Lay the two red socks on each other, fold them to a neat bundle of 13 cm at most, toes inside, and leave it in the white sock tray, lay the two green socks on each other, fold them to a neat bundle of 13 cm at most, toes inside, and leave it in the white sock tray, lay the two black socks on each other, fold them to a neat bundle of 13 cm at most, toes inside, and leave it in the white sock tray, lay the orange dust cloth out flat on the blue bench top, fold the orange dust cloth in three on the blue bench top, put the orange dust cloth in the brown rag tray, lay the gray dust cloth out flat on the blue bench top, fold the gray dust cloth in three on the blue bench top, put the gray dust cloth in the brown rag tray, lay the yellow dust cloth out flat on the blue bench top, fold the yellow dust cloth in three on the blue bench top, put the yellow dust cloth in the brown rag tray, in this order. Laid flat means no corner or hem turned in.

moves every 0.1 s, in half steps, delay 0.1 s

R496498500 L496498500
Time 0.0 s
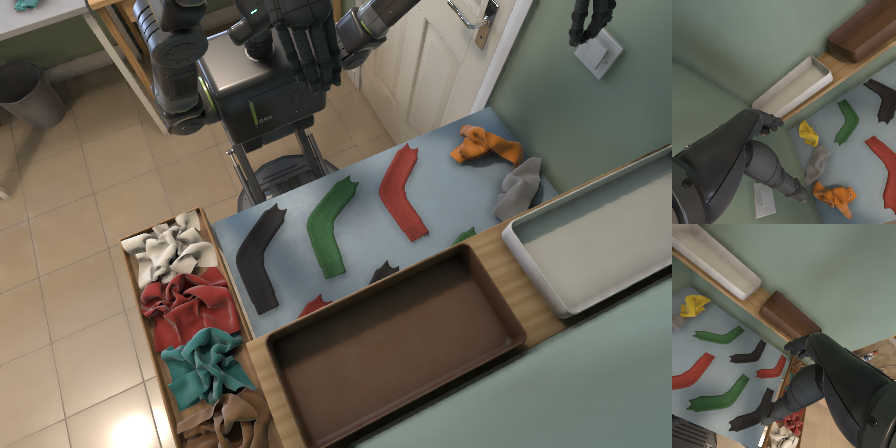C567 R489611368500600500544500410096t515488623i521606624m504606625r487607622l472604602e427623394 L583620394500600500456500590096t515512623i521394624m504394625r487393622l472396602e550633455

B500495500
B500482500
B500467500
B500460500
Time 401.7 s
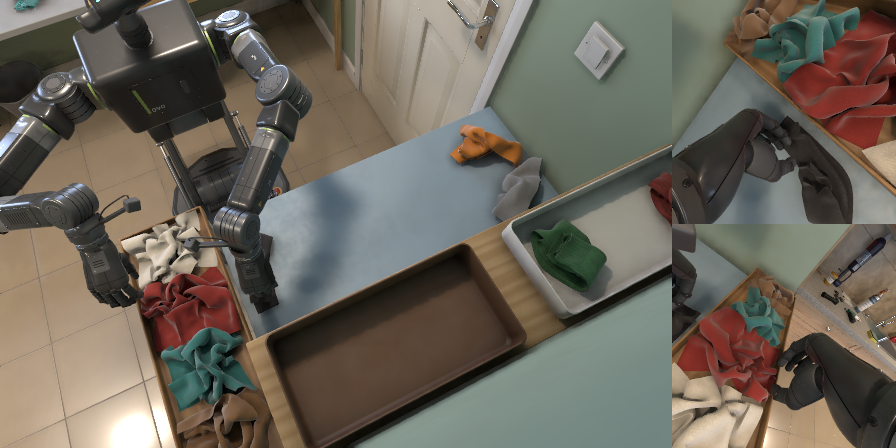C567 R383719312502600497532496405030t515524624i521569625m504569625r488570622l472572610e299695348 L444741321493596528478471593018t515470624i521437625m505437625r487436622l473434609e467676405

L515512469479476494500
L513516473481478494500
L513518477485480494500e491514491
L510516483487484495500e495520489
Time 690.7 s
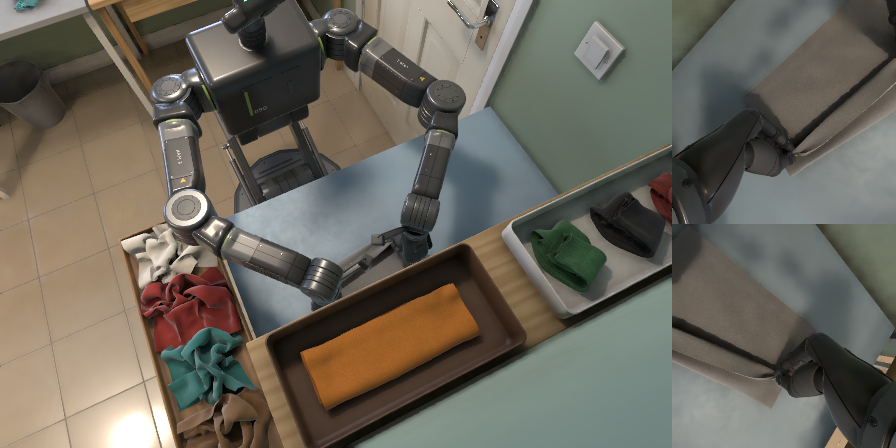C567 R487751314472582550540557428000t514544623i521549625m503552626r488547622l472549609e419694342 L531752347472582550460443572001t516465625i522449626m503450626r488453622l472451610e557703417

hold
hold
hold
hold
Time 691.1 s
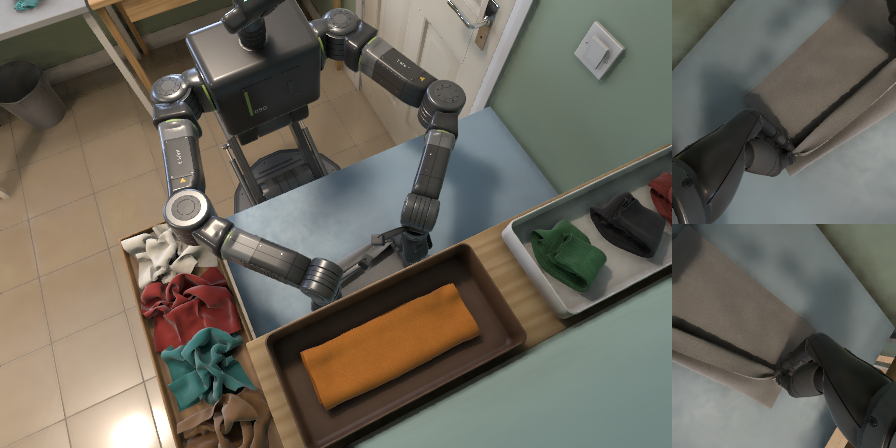C567 R487751314472582550540557428000t514544623i521549625m503552626r488547622l472549609e419694342 L531752347472582550460443572001t516465625i522449626m503450626r488453622l472451610e557703417

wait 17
R498498504 L498498504
R495500506 L498498504498500500500
R493500507496500498500 L498498504496500498500
R493502511 L497500506496500498500
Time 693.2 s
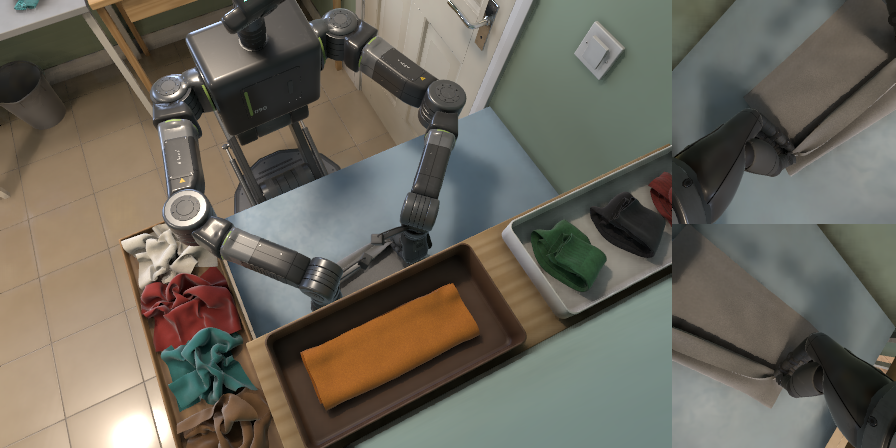C567 R487751315472582550540557428000t514544623i521549625m503552626r488547622l472549609e418694341 L531752347473583549460444572001t516465625i522449626m503450626r488453622l472451610e557703417

R493500513494500497500 L497500506496500498500
R493502513 L497500506496500498500
R493500511496500498500 L497500506494500497500
R493502509496500498500 L497502506
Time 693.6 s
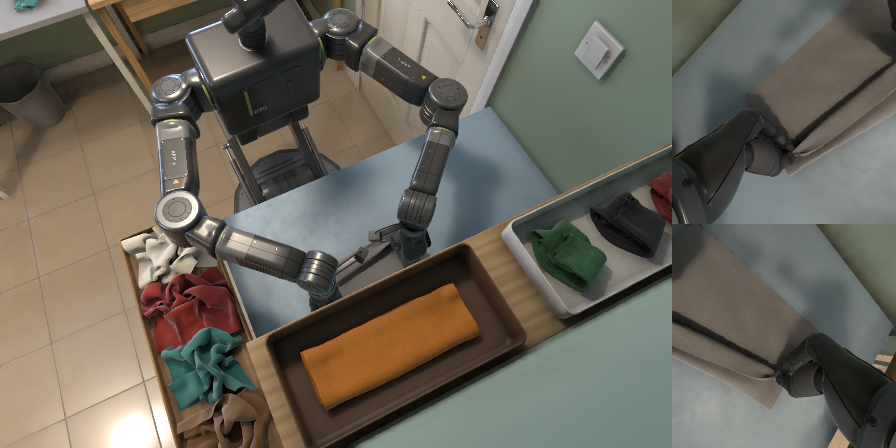C567 R486752317474584547541554426000t514544623i521549625m503552626r488547622l472549609e414694341 L531752347474584547459446574001t516465625i522449626m503450626r488453622l472451610e558703418

R495500508496500498500 L498500504496500498500
R497500506 L498500504
R498500504
hold
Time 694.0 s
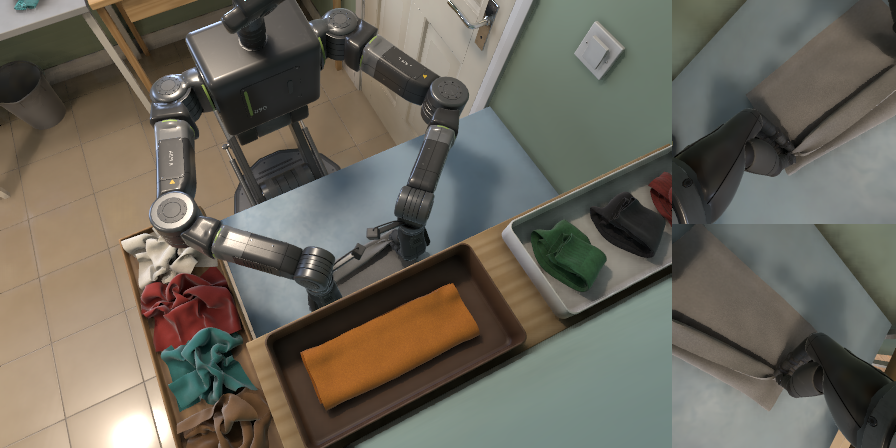C567 R485752318475586545542552425000t514544623i521549625m503552626r488547622l472549609e412694340 L531752348475586545458449575001t516465625i522449626m503451625r488453622l472451610e559703419

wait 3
R498498502498500500500 L500498500498500500500
R500496500496500498500t504520490i499489495m501494496r500503500l500503500 L500496500496500498500t502471488i498515494m502504497r499497500l500497500
R500496498492500495500t502502498i500504500m501505499r499510500l499508501 L500496498494500497500t500489495i499500498m501494499r499490501l499489501
R500494496490500495500t501485502i501516501m501513500r499519501l499519501 L500496496492500495500t498505498i499488500m501485500r499478502l499482501
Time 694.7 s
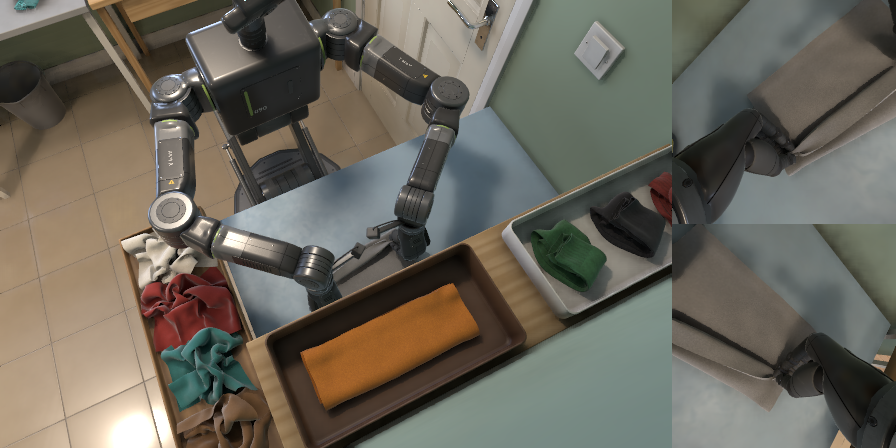C567 R485752317476586544542550425000t514544623i522549625m503553626r488548622l472550609e411694340 L531752348476587544458450576001t517466626i523449626m504450625r487452622l472450610e559703420

R500494496490500495500t500480502i499518501m501511499r500515500l500515500 L502496496490500495500t498510499i498483499r500484501l500481500
R502494496492500495500t500478502i499519501m500514500r501507499l501513499 L502494496490500495500t498512500i498484499m500485500r501492499l501488499
R502494496490500495500t500490500i499510499m500507500r501506499 L502492496490500495500t499508501i499491500m500493500r501496498
R502494496490500495500t500498500i499502499 L503492494490500495500t500502500i500498500e504492504
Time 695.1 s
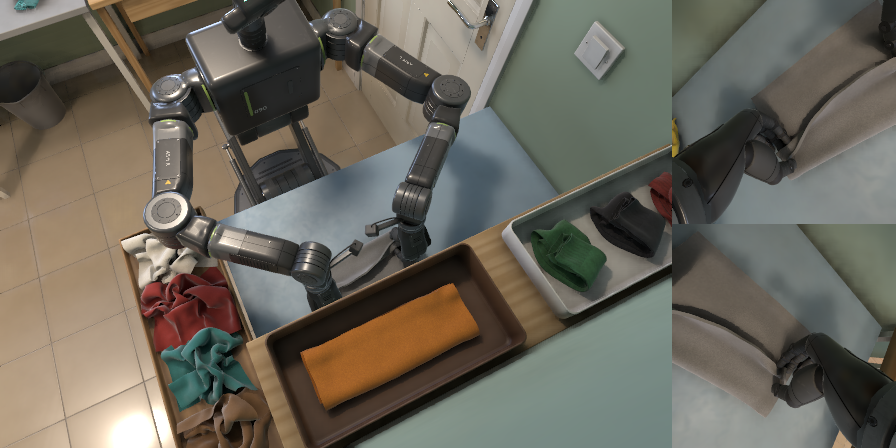C567 R486752316478590539544544422029t515525625i521569626m504567625r488564621l472568609e409694340 L532752346479590539457456579027t515474624i521432625m504433625r487435622l472430610e560703421

R503494494490500495500m500499500 L503494494490500495500
R505494494490500495500i500498500m500499500 L503494492490500495500
R505494492490500495500 L505494492489500493500
R505494492489500493500 L505494492488500495500
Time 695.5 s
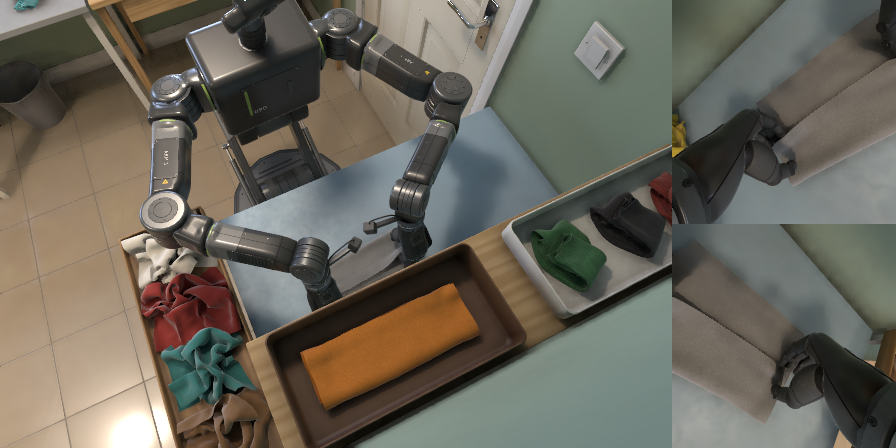C567 R487751314482593533545537419029t515525625i521569625m504568625r488569621l472570609e408693340 L533751344482593533455463581029t515475624i521431625m504431625r488431621l472429610e561702422

R503494492489500493500 L505494492488500495500
R503494492488500495500 L503494490490500495500
R503494492490500495500 L505494490491500493500
R505494492490500495500 L505492490491500493500
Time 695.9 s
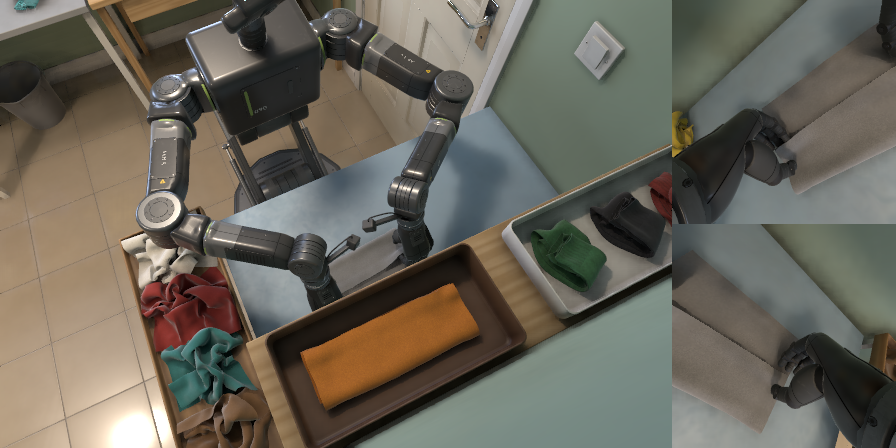C567 R488750312485596525547529416029t515525625i521569625m504568625r488569621l472570609e406692339 L534751342486596526454470584029t515475624i521431625m504431625r488431621l472429610e562702423

R505492492491500493500 L505490490488500495500
R505490492490500495500 L505490490488500495500
R503488492490500495500 L505490490490500495500
R503488494492500495500 L505490492492500495500
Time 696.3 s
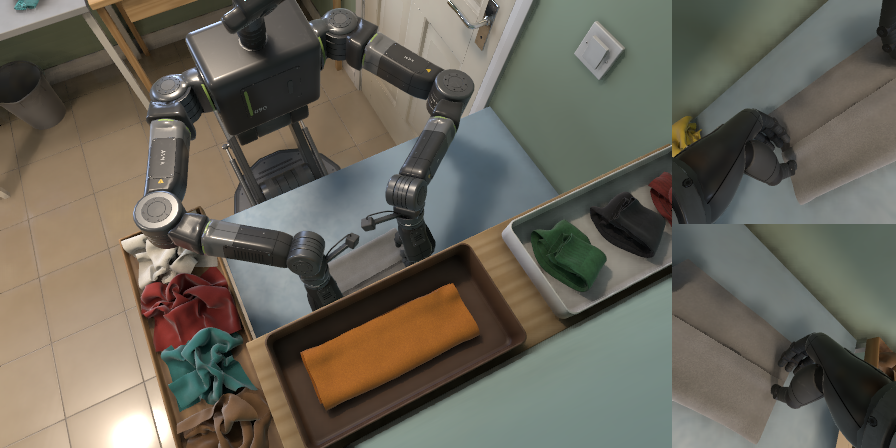C567 R489749310489598519548521415029t515525625i521569625m504568625r488569621l472570609e405692339 L536749339490598518453479586029t515475624i521431625m504431625r488431621l472429610e563702424

R502490496494500495500 L505490494494500497500
R502492496494500497500 L502492496496500498500
L500494498
hold
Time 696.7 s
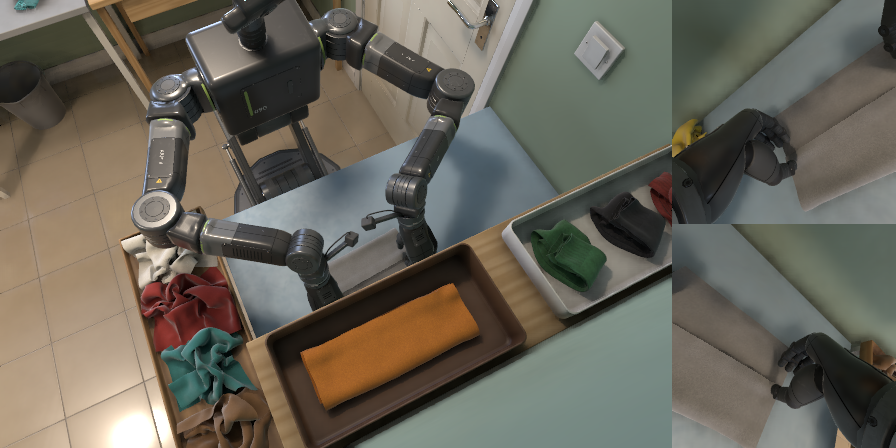C567 R490748309491598515548518414029t515525625i521569625m504568625r488569621l472570609e404691339 L536748338492598516452482586029t515475624i521431625m504431625r488431621l472429610e563701424

hold
R500494498498500498500t500498500i500502500m500503500r500503500l500503500 L502494496498500500500t500503500i500497500m500497500r500497500l500496500
R503490492t500494500i500507500m500507500r500507500l500508500 L507492491496498498500t500507500i500493500m500493500r500493500l500493500
R506486485494500497500 L512486485494498497500i500494500m500494500
R508484483492500497500 L512484483492498497500
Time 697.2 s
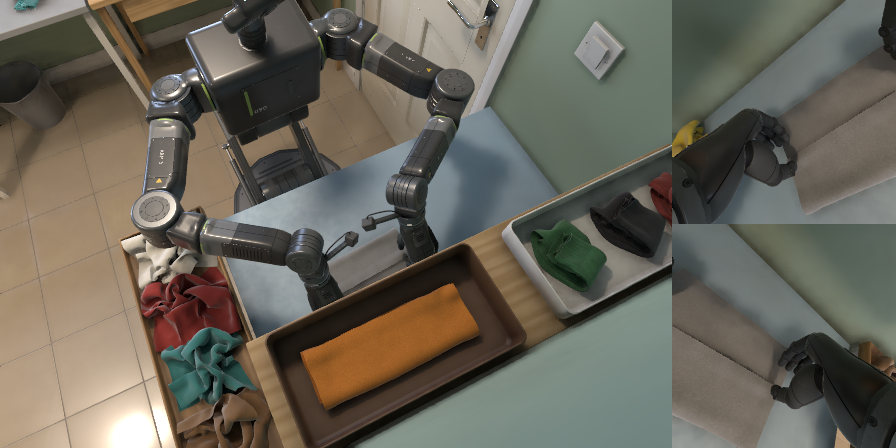C567 R491747307492599514548516414036t515521625i521573625m504573625r488573621l472575609e405691339 L537747336493599514452484586037t515479624i521427625m504427625r488427621l472424610e562701423

R508484481492498495500 L514482481492500495500
R508484481494498495500 L514484479492500495500
R508484481494498495500 L514484479492498495500
R508486483494500497500 L512486483494498497500
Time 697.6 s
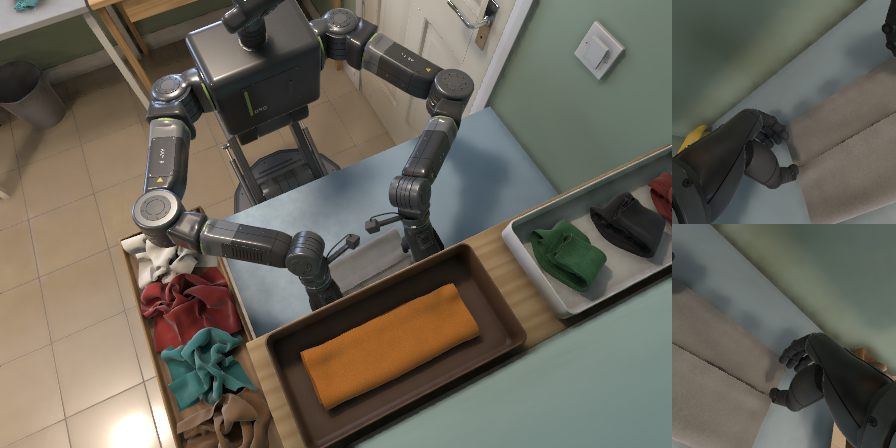C567 R493744303495599510549511414041t515519625i521575625m504575625r488575621l472578609e406690339 L541744332495599509451490586042t515482624i521425625m504425625r488424621l472423610e562700422

R505488487494500497500 L509488487494498497500
R505490492 L507490491
Le498492498
R500496500498500500500
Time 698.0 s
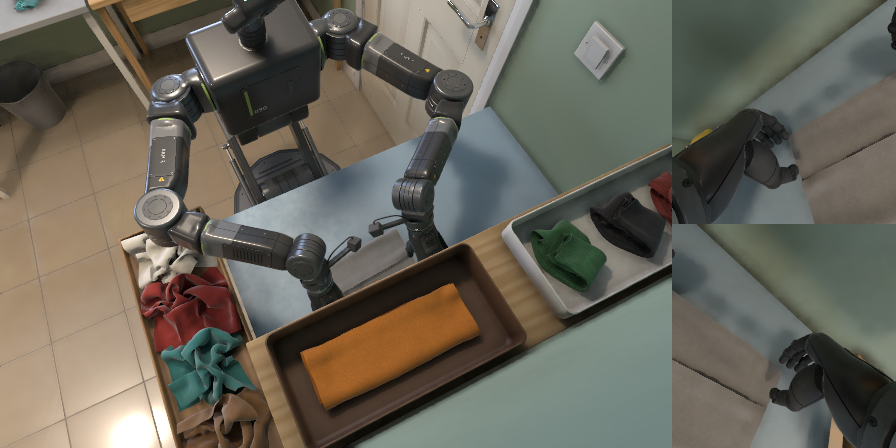C567 R494742300496600507550508414041t515519625i521575625m504575625r488575621l472578609e407690340 L543743329496600506450493586042t515482624i521425625m504425625r488424621l472423610e561699422

hold
hold
R500504498t500499500m500501500r500501500 L501502494500502500500i500499500l500499500
R501508494500502498500 L503508486
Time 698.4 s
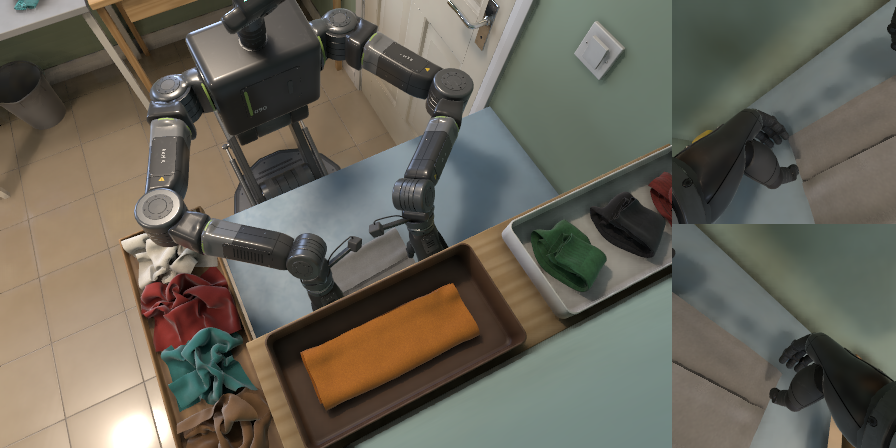C567 R494742300496600506550507414041t515519625i521575625m504575625r488575621l472578609e407690340 L543742329496600506450493586042t515482624i521425625m504425625r488424621l472423610e561699421

R503516490500504500500 L505516476500504500500
R503520488500506500500 L507520473498506498500
R503520490500506500500 L507520475498506498500
R503518490 L506518479498504500500
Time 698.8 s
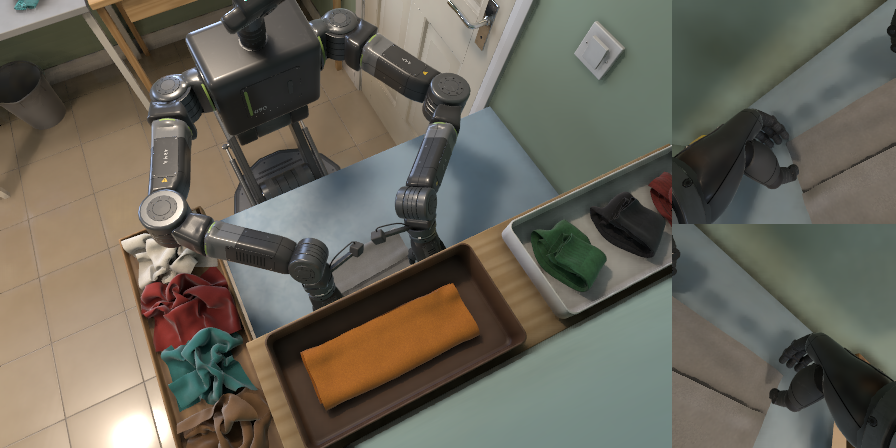C567 R495746298497600506547507412043t515518625i521575625m504576625r488576621l472578609e409692340 L544746324497600506453493588042t515482624i521424625m504425625r488424621l473422610e558701418

R503518494498504500500 L502518484
R500518496 L501518490500502500500
R500518500 L500518496
R500516500 L500516500
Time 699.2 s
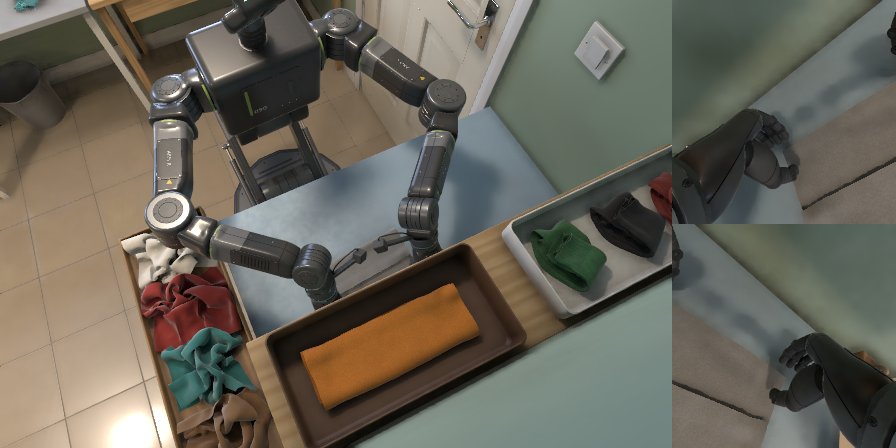C567 R495750296497600506545507411043t515518625i521575625m504576625r488576621l472578609e410694340 L545750321497600506454493589042t515482624i521424625m504425625r488424621l473422610e557703417

R500516502 L498516502
R498514502 L500514502
R498514502 L500512502
R498512502 L500510502
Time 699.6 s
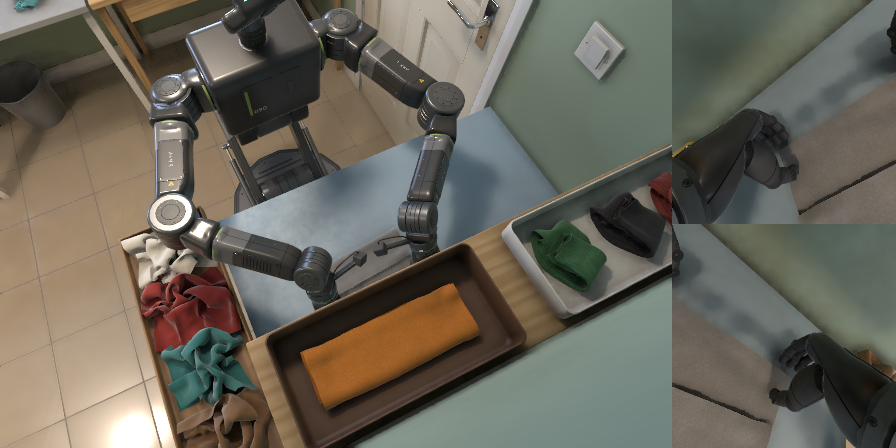C567 R496753296497600506545507411043t515518625i521575625m504576625r488576621l472578609e410696340 L545753321497600506454493589042t515482624i521424625m504425625r488424621l473422610e557704417

R500508502 L498508502
R500504502 L498504502
hold
Ri500501500
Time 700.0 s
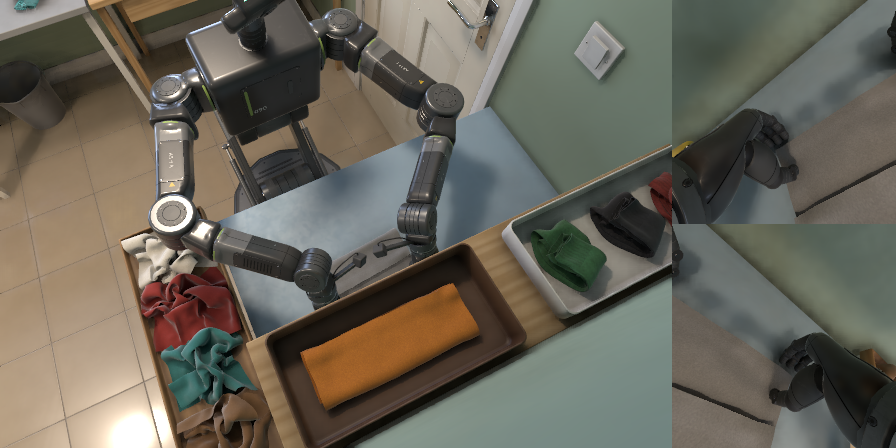C567 R496755296497600505545506411043t515518625i521575625m504576625r488576621l472578609e410696340 L545755321497600506454493589042t515482624i521424625m504425625r488424621l473422610e557705417

hold
L500500502
Rt501500499
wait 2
R497502506498500498500t500504500i500496500m500495500r500495500l500495500 L498500504496500498500t500495500i500505500m500505500r500505500l500504500
R497502508496500498500 L495502508494500497500
R495502510l501495500 Lm500505500r500505500
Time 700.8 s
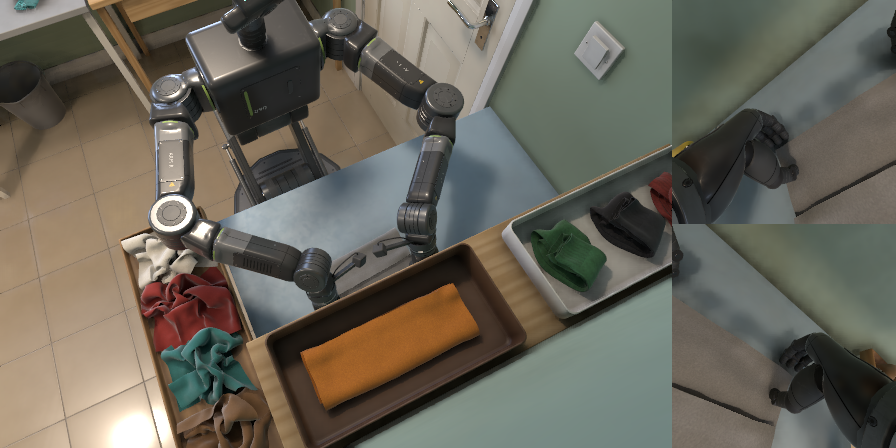C567 R496755296498600505545505411042t515519624i521575625m504575625r488576621l472577609e410697340 L545755321498600505454495589041t515481624i521425625m504426625r488425621l473422610e557706417

R495502510t500504500i500496500m500495500r500495500l501495500 L497500508t500496500i500505500m500505500r500505500l500504500
R495502508i500496500m500495500l500495500 L497500508i500504500m500505500r500505500l500504500
R495500508t500503500i500496500m500495500r500495500l500495500 L497500508t500497500i500504500m500505500r500505500l500504500
R495500508i500496500m500495500r500495500l500495500 L497500508t500497500i500505500m500505500r500505500l500505500
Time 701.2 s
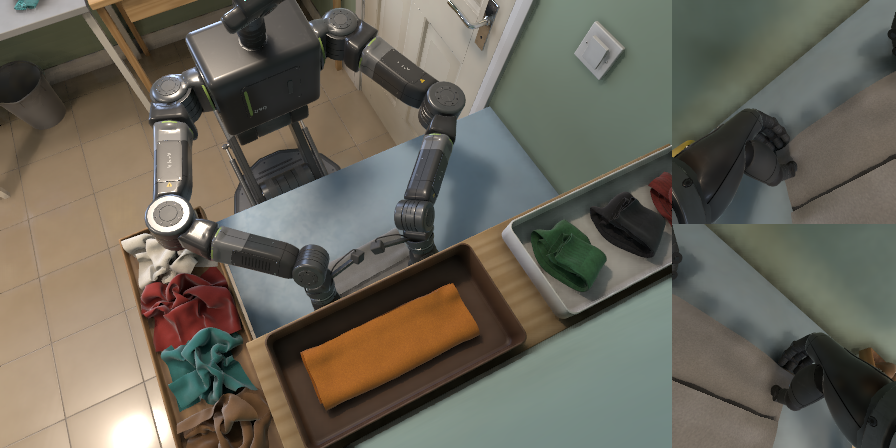C567 R495755297499600503545504411031t515524624i521571625m504568625r488569621l473570609e408697339 L544755322498600503454496589029t515476624i521431625m504433625r488432621l473428610e558706418

R495500508t500503500i500496500m500495500l500495500 L497500508t500497500m500505500r500505500l500505500
R495500508i500496500m500495500r500496500l500495500 L497500508t500497500i500505500m500505500r500505500l500505500
R495500508t500502501i500495500m500495500r500495500l500495500 L497500508t500497501i500505500m500505500r500505500l500506500
R495500508t500502501i500495500m500495500l500495500 L497500508t500497501i500505500m500505500r500505500l500506500
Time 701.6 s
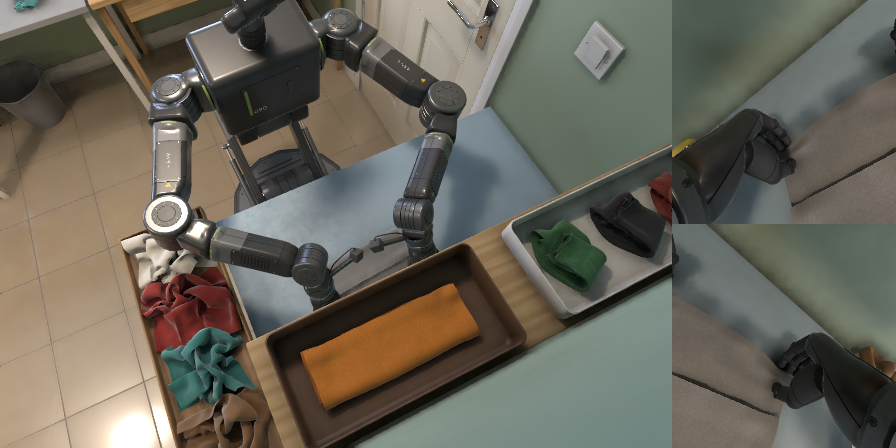C567 R494755298498600504545504411021t515528624i521566625m504562625r488563621l472563609e407696339 L544755323498600503454496589018t515471624i521436625m504439625r488439621l473434610e559706419

R495500508t500502501i500495500m500495500r500495500l500495500 L497500508t500497501i500505500m500505500r500505500l500506500
R495500508t500503500i500495500m500495500r500495500l500495500 L497500508t500495500i500506500m500506500r500505500l500506500
R495500506t500504500i500495500m500495500r500495500l500494500 L497500508t500495500i500506500m500506500r500505500l500506500
R495500506t500504500i500495500m500495500r500495500l500494500 L495500510t500494499i500507499m500506499r500505500l500506500
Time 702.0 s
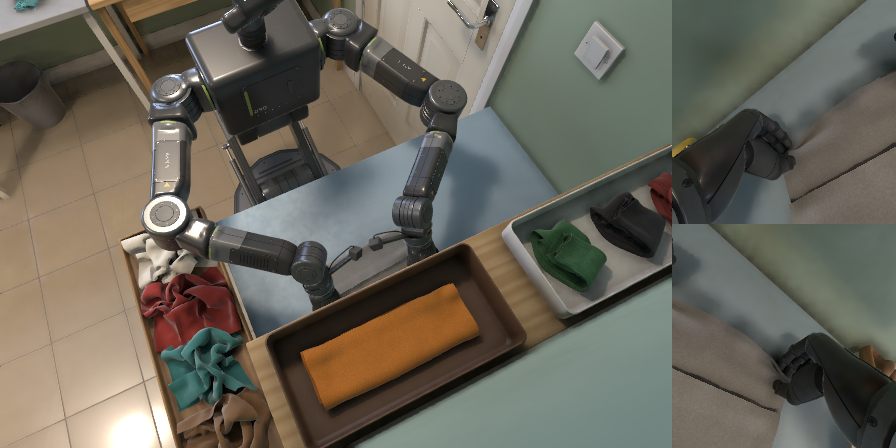C567 R494755300498600504545504411010t515533624i521560625m504556626r488557622l472557609e407696339 L543755324498600503454496589009t515467625i521442626m504444626r488445622l473442610e559706420

R495500506i500494500m500494500r500495500l500494500 Lt500493499i500508499m500507499r500505500l500506500
R495500506t500504500i500494500m500493499r500495500l501495500 L497502506t500497499i500508499m500508499r500505500l500506499
Rt500505500i500493499m500493499r500495500 Lm500503498r500504500
Ri500492499r500495500 L500502504t500494499i499504499m500504498
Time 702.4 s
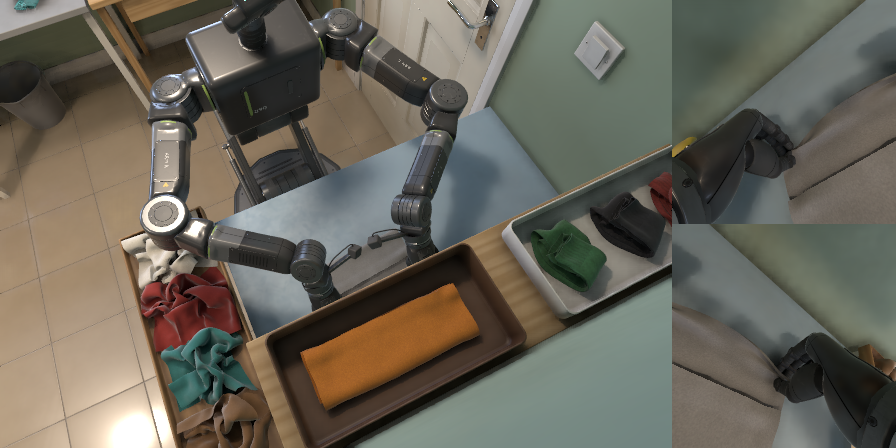C567 R494755300498600504545504411004t514535625i521555626m504552627r488551622l472550610e406696339 L543755325498600503454497589005t515468625i522447626m504448628r488451622l472449609e560706420

Rt501501499i500492498m500496498 Lt501482495i499508497m501507496l500501500
Rt501504499i500494499m500495498 Lt502472490i498513494m501509496
R498504502t502516495i499491496m501492496 Lt503465484i498517492m501511494
Rt503528490i498487494m501490495 Lt503465484m501510495
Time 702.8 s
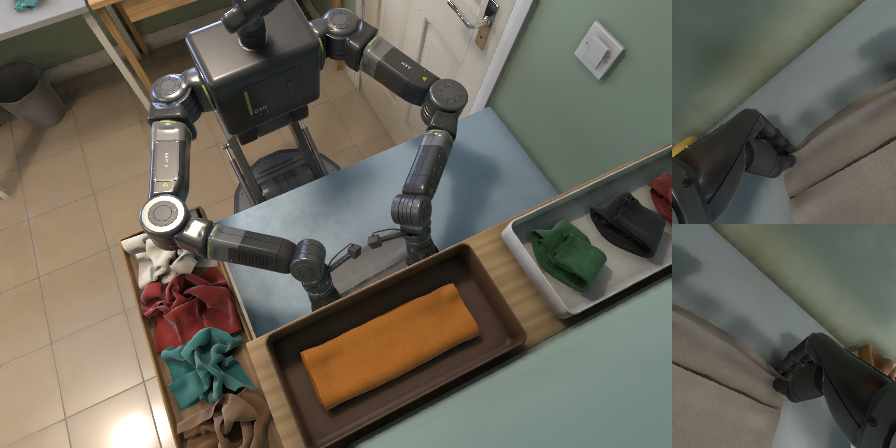C567 R494755300498600504545504411004t515533625i522552626m503551627r488547622l473549609e406696339 L543755325498600503454496589002t516467626i521450625m504450626r488453622l472451609e560706420

Rt504535485i498484492m502488494
Lt502466485
hold
Ri498484492
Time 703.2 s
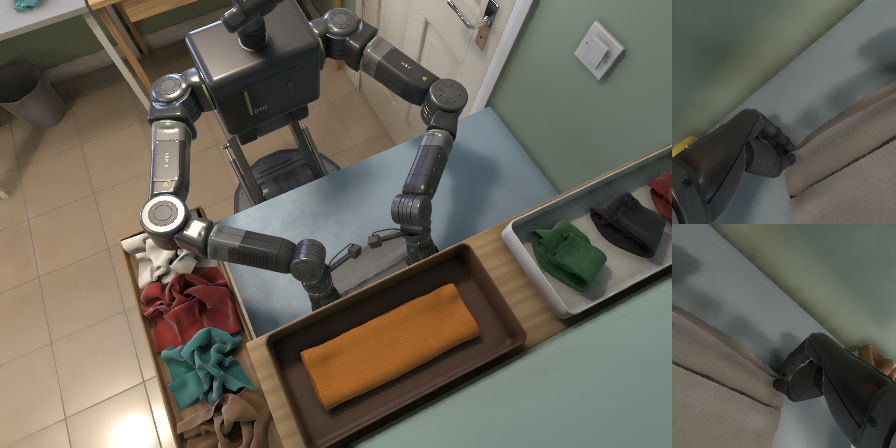C567 R494755300498600504545504411001t515534625i521550626m507550627r488547622l473549609e406696339 L543755325498600503454496589000t517465625i522449626m505451625r488453622l473451609e560706420

hold
R498502502t503535485 L500500502
R498500504498500500500i495483492 L500498502
R498496504t503534485 L498494502498500498500e502492502
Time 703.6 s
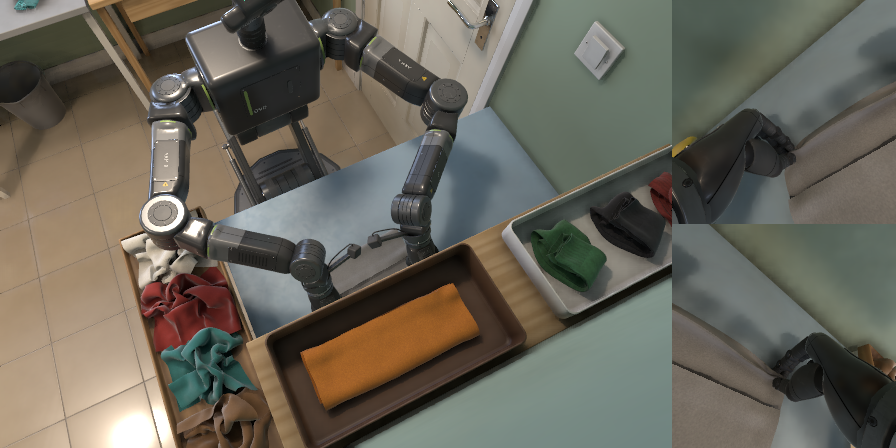C567 R493755300498600504545504411001t516535625i525551626m509551627r488547622l473549609e406696339 L543755325498600503454496589000t517465625i522448626m505451625r488453622l473451609e560706420

R498490504496500498500 L498490504496500498500
R498486504496500498500i495483492 L498486504496500498500
R498484504496500498500 L500482504496500498500
R498484504496500498500i496482492 L498482504494500497500
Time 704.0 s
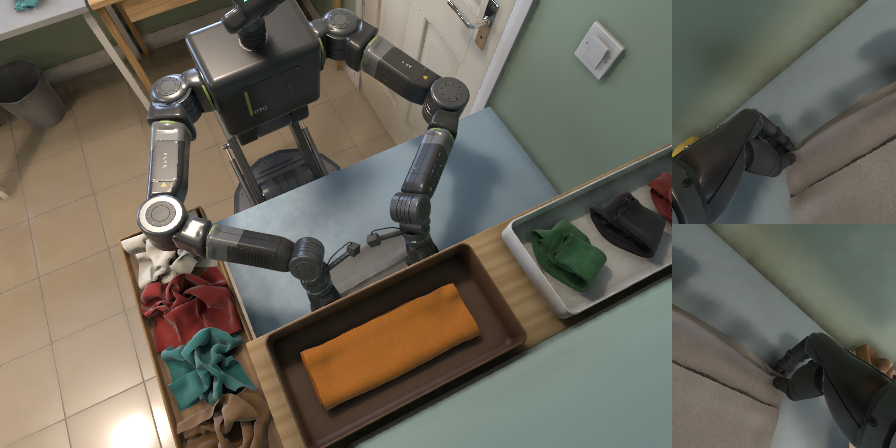C567 R493753301499600501545502411001t515536625i522552626m509551628r488547622l473549609e405695339 L542754325499600501454498589000t517464625i523448626m505451625r488453622l473451609e561705421

R498484502496500498500 L500484504
R498486502496500498500 L500488504
R500490502 L500490502498500500500
R500494502498500500500 L498494502
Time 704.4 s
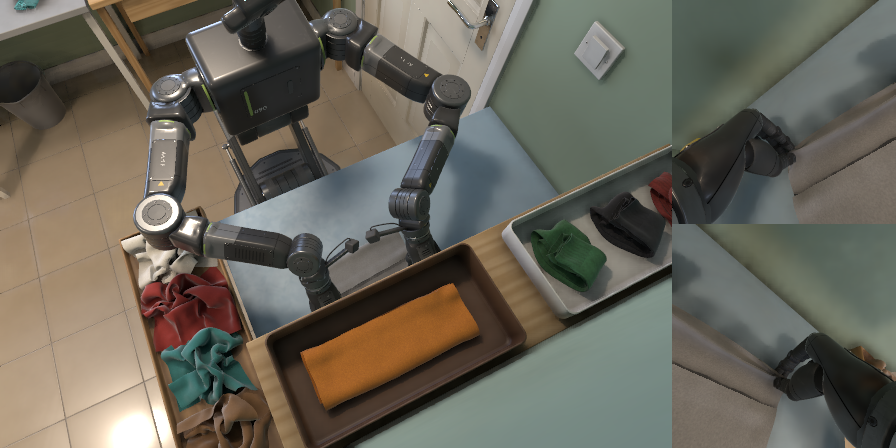C567 R493751301501600499545499411001t515536625i521553626m509551628r488547622l473549609e403694339 L543751326500600499454501589000t517464625i523448626m505451625r488453622l473451609e561704422

hold
R498496502
hold
hold
R498494504498500500500 L497492506498500498500
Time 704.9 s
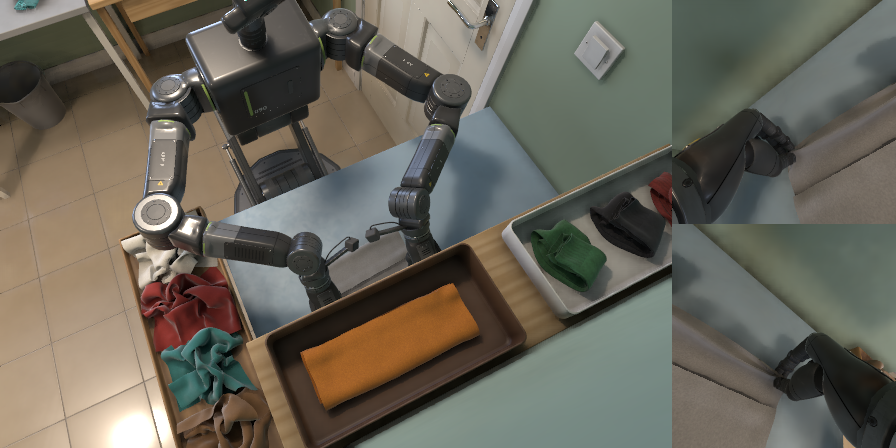C567 R493750301501600498545498411001t515536625i521553626m509551628r488547622l473549609e403694339 L542751325500600498454502589000t517464625i523448626m505451625r488453622l473451609e561704422

R497490508496500498500 L495486508496500498500
R495484512492500495500 L495480513492500495500
R493482513492500495500 L492478515490500495500
R490482515490500495500 L492478519490500495500
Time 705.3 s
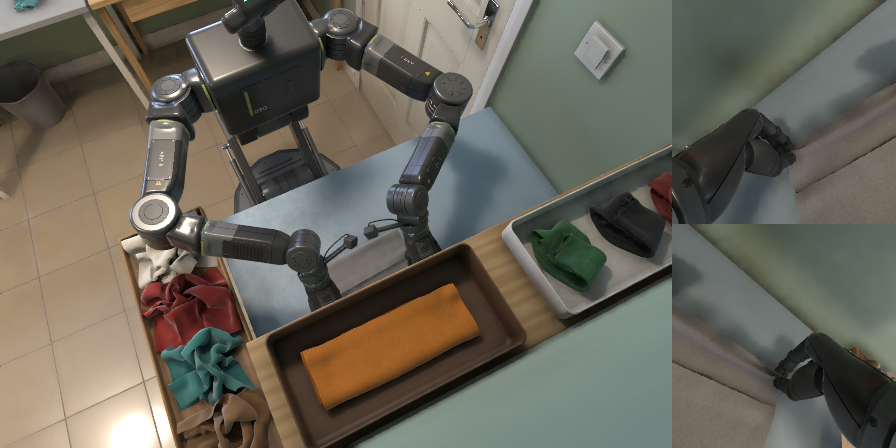C567 R493749302503600495545494411001t515536625i521553626m509551628r488547622l473549609e401693339 L542748327503600495455506589000t517464625i523448626m505451625r488453622l473451609e563703424

R490484517490500495500e486488500 L490480519492500497500
R490486519490500495500 L490482521492500497500
R490486519492500497500 L487484523490500495500
R490488519492500497500 L487488525490500495500
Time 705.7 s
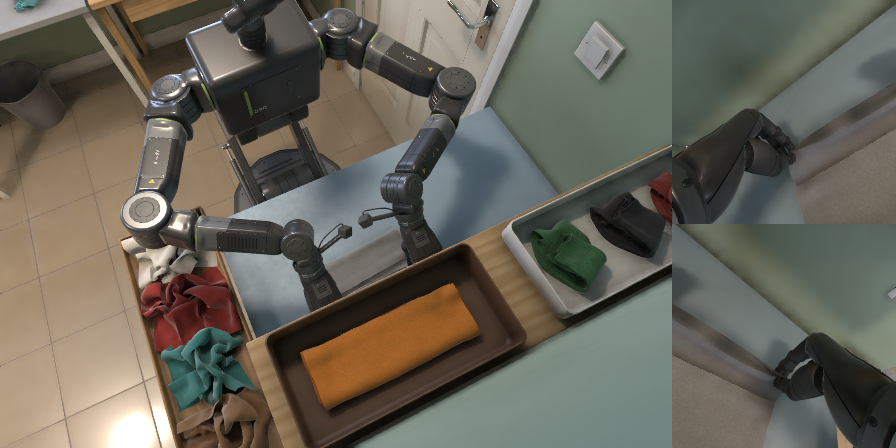C567 R491746304506599489545488412001t515536625i521553626m509551628r488547622l473549609e398691339 L540745330505599490455511588000t517464625i523448626m505451625r488453622l473451609e565703427

R490490521490500495500 L487490527490500495500
R487494523490500495500 L487494527492500495500
R487500523490500495500 L487498525492500495500e508500515
R487504523490500495500 L487504525490500495500e508502515
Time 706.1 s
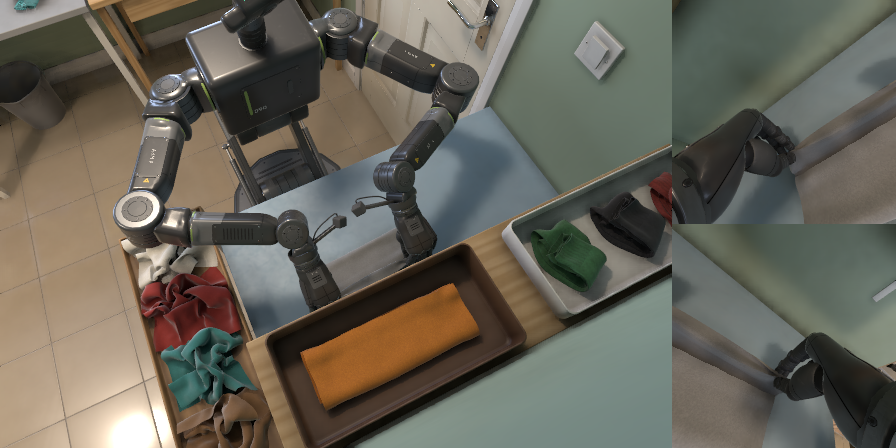C567 R489744309509598483545480413001t515536625i521553626m509551628r488547622l473549609e394691339 L538743335509598483455520587000t517464625i523448626m505451625r488453622l473451609e567703431

R487506523490500495500 L487506525490500495500
R488508521492500497500 L487510525492500495500
R490508521492500497500 L487510523492500495500
R492510519492500495500 L490514521492500495500
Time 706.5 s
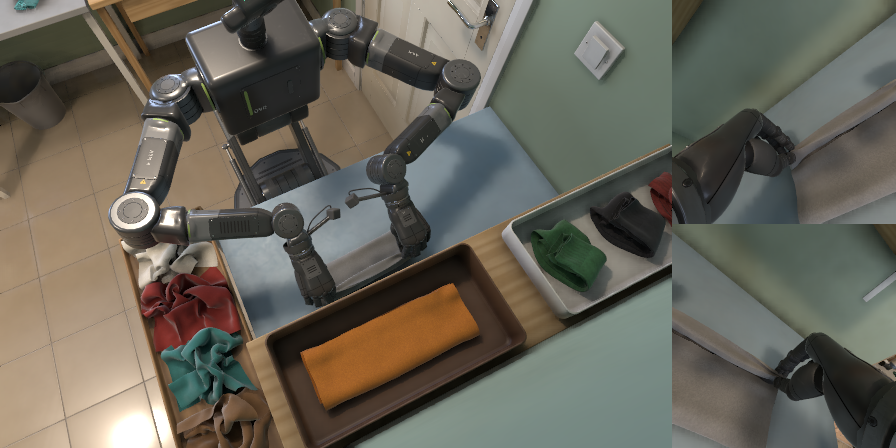C567 R487746312512597477544474414001t515536625i521553626m509552628r488547622l473549609e392693339 L535745339512596477456526586000t517464625i523447626m505451625r488453622l473451609e569705434

R492512517490500495500 L490516519492500497500
R493514513492500495500 L492518517492500497500
R493514511494500497500 L493518513492500497500
R495512510496500498500 L493516511
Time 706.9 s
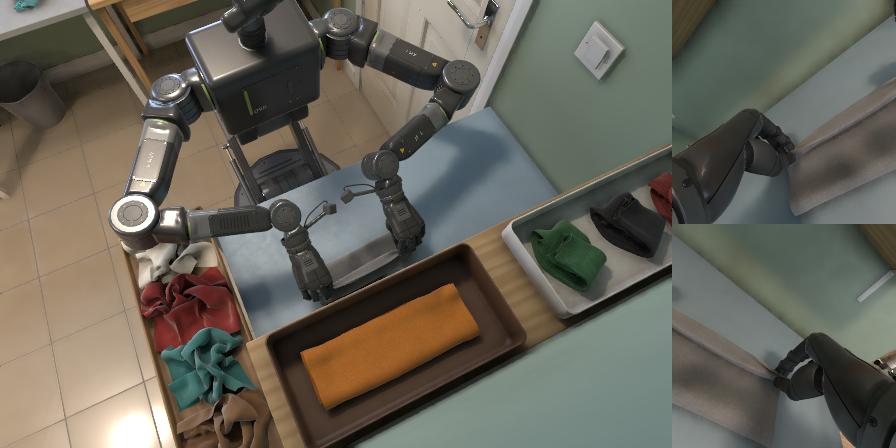C567 R486748315515595472543468416001t515536625i521553626m509552628r488547622l473549609e391695339 L534748342514595472457531584000t517464625i523447626m505451625r488453622l473451609e570708436

R495508508496500498500 L495510508496500498500
R498504504
hold
hold
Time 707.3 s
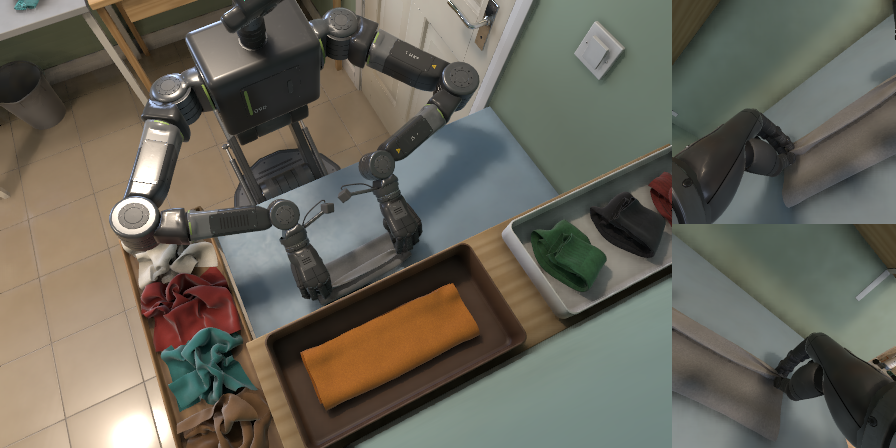C567 R485750316516594470543466416001t515536625i521553626m509552628r488547622l473549609e390697339 L533750343516594469457535583000t517464625i523447626m505451625r488453622l473451609e570710437

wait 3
L500500500
hold
hold
L500498502
hold
hold
R498500504 L498500504
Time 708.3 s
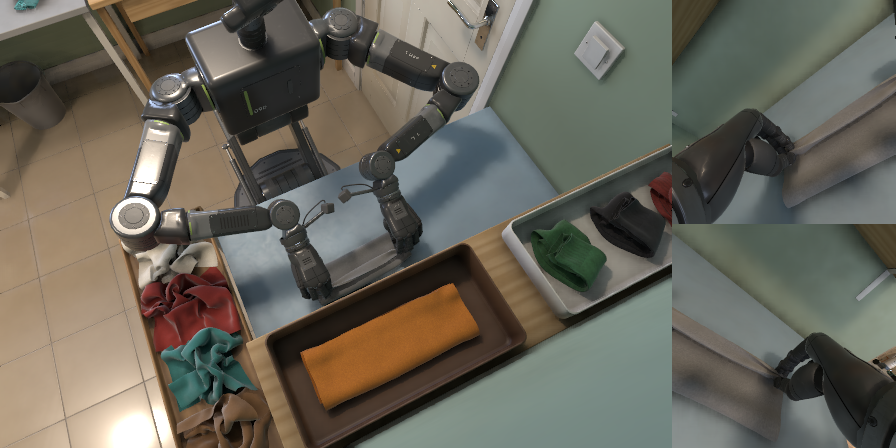C567 R486750316516594470543466416001t515536625i521553626m509552628r488547622l473549609e390697339 L533750343516594469457534584000t517464625i523447626m505451625r488453622l473451609e570710437

L497500506
R498502504 L497502506
R498502504 L497502506
R497502506 L497502508
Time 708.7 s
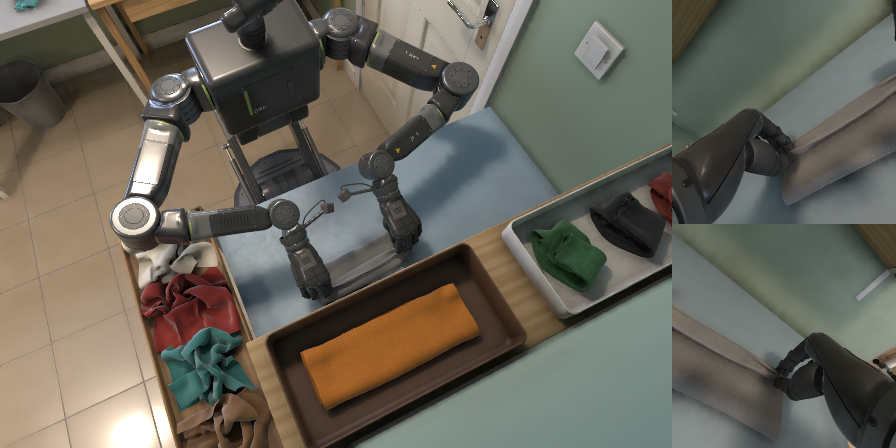C567 R485751316516594470543466416001t515536625i521553626m509552628r488547622l473549609e390697339 L533751344516594469457534584000t517464625i523447626m505451625r488453622l473451609e570710437

L497502508
R498500504
hold
hold
hold
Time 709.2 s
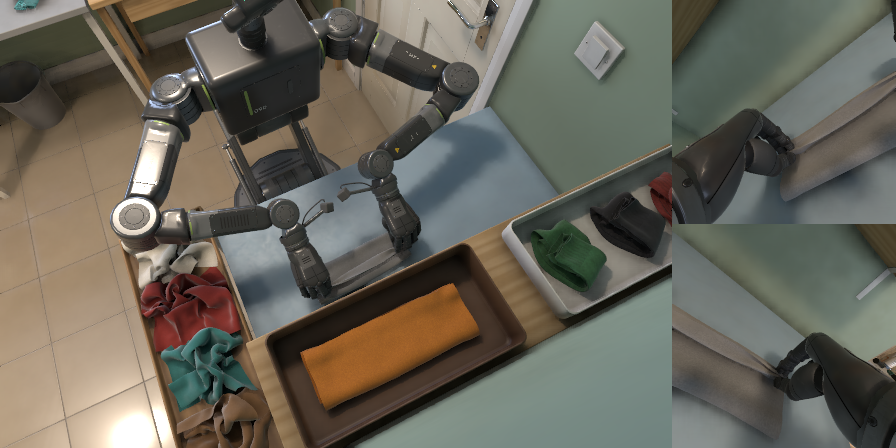C567 R485751317516594470543466416001t515536625i521553626m509552628r488547622l473549609e390697339 L533751345516594469457534583000t517464625i523447626m505451626r488453622l473451609e570711438

R498498502t503529488i499485494m496489494r500502500l499502500 L498498502502500500500t501472487i497516493m499507496r500498500l499498501
R498496504502500502500t502513494i500498498m496499496r499510501l498509501 L498496504t499487495i498503498m499496499r499490501l498492501
R495496506504500502500t500494499i500510499m498511498r499522502l498517501 L497496506504500502500t498505499i499489500m499488500r500485501l499482501
R495494508504500502500t501487500i500515499m499514499r500516500l500517500 L495496508504500502500t498513500i499485500m500484500r500482501l500481500
R495494508506500503500t501485501i500514499m499513499r501508499 L495494508506500503500t498515500i499484500m500487499r501489499
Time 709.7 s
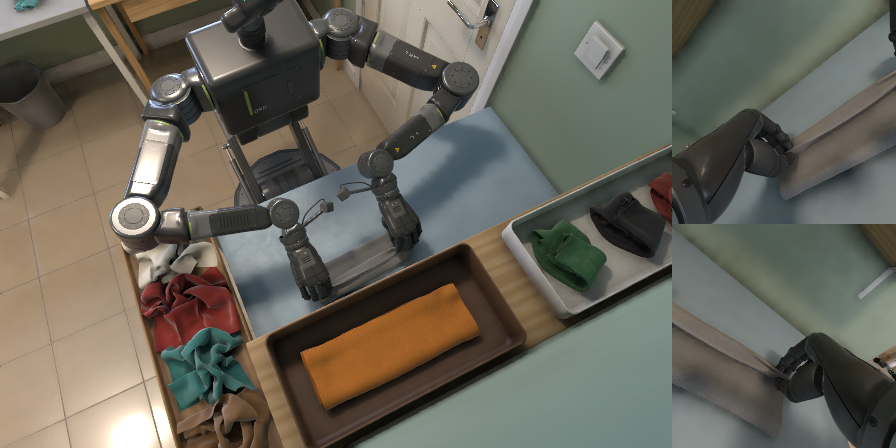C567 R484751318515595472543468416013t515533624i521561625m505561626r487564623l471564610e390697339 L532751346515595472457532584012t516467624i522439626m504440625r487439623l471435610e570710438

R497494510506500503500t500490501m499510499r501506499l501506499 L495494508506500503500i499490499m500489500r500492499l501494499
R497496510506500503500t500497500i500503500m500504499l501505499 L495494508506500503500t500503500i499497499m500495500r500496499l501497499e504486500
R495496510506500503500r500504500 L495496510506500503500r500497500
R495494510506500503500i500499500 L495494510506500503500i500501500
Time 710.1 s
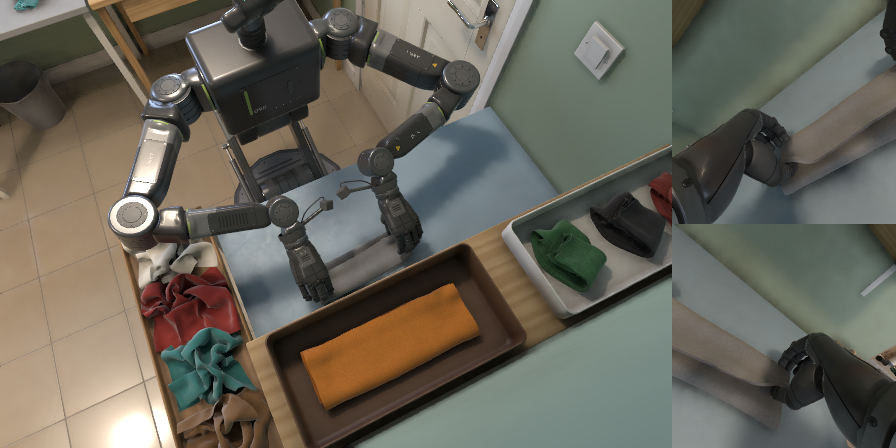C567 R484751319513596475544472415031t515524624i521570625m504569625r488570622l472571609e389696339 L531751347513596475456528585031t515476624i521430625m504430625r488431622l473429609e570708437

R493494511506500503500 L495494510506500503500
R493496511506500503500 L495494510506500503500
R493496513506500505500 L495496512506500505500
R493494513506500505500 L495496512506500505500
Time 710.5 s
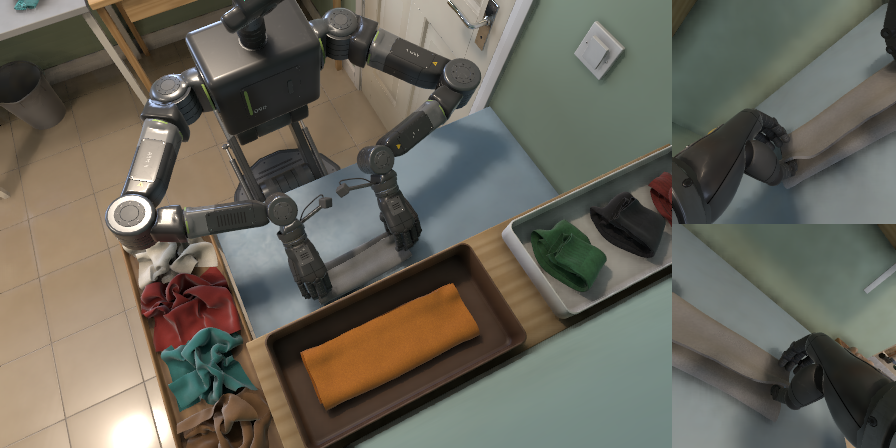C567 R482750322511597479544477413031t515524624i521569625m504569625r488570622l473572609e389695339 L530750349511597479456523586030t515476624i521431625m504430625r488430622l473428609e570707437

R495494513506500503500 L495494513506500503500
R493494513506500503500 L493494513506500503500
R493492513506500503500 L493492511508500503500
R493490513506500503500 L493492511506500503500
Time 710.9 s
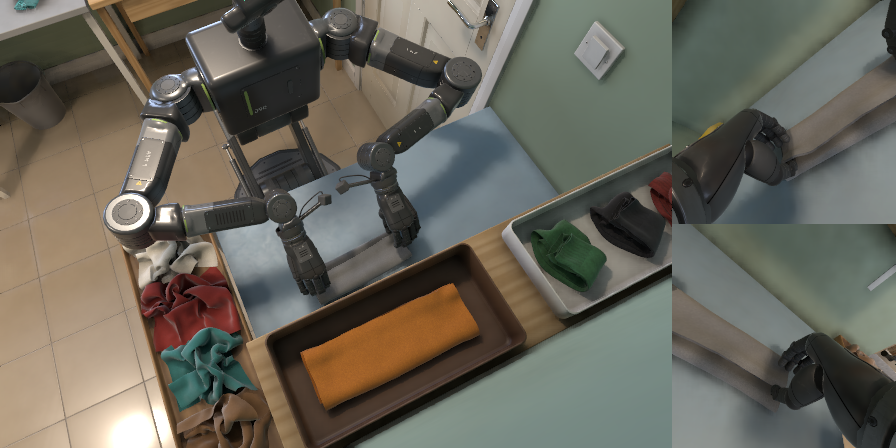C567 R481749324508598483545481413031t515524624i521569625m504569625r488570622l473572609e388693339 L529750351508598483455519587030t515476624i521431625m504430625r488430622l473428609e570706438

R493490513506500503500 L493490511506500503500
R492490515506500503500 L493488513506500503500
R492488515506500503500 L493486513506500503500
R492486515506500505500 L492486515506500503500
